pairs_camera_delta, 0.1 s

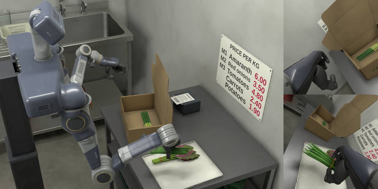R 121 257 1660, 12 81 58, 10 -59 80, 20, tips 17 22 107, 17 68 108, 6 45 64, -10 42 57, -22 42 52. L -131 -101 2079, 34 76 56, -93 36 8, 26, tips 17 -18 106, 16 -75 107, 6 -44 74, -10 -40 66, -21 -39 60. Base. Camera 1247, 0 -84 -55

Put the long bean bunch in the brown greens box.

R: position x=-28 y=-33 z=+12 rotation rx=+1.5 ry=+7.5 rz=+5.0 grip=-15 thumb thumb_x=+0 thumb_y=+3 thumb_z=-1 index index_x=+1 index_y=-7 index_z=-3 middle middle_x=+0 middle_y=+0 middle_z=-1 ring ring_x=+0 ring_y=+0 ring_z=-1 little little_x=+0 little_y=+0 little_z=+0 | L: position x=+0 y=+0 z=+0 grip=-1 thumb thumb_x=+0 thumb_y=+0 thumb_z=+0 index index_x=+0 index_y=+1 index_z=+0 middle middle_x=-1 middle_y=+0 middle_z=+0 ring ring_x=+0 ring_y=+0 ring_z=+0 little little_x=+0 little_y=+0 little_z=+0 | base forward=+0 left=+0 turn_left=+0.0
